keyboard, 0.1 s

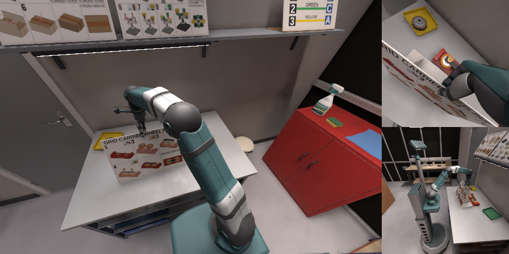R -271 523 482, 11 83 -55, -22 56 80, 0, tips 14 39 124, 18 52 126, 4 53 125. Base. Camera 792, 0 69 72, 100 0 0

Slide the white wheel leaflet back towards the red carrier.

> a1 f4 w1
